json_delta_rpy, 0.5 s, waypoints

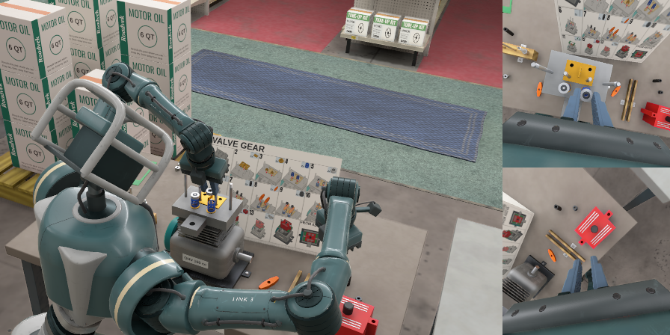R 483 -278 262, 14 8 -99, -10 -99 -9, 18. L 368 80 292, 32 20 -93, 51 -86 -1, 21. Base. Camera -332 -964 1165, 53 66 -54, 80 -60 5

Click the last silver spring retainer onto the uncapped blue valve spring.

{"right": {"position": {"x": -0.4, "y": 0.6, "z": 0.2}}, "left": {"position": {"x": 2.7, "y": 0.0, "z": -10.8}, "rotation": {"roll": -0.5, "pitch": -0.2, "yaw": -0.6}, "grip": 0.00}}
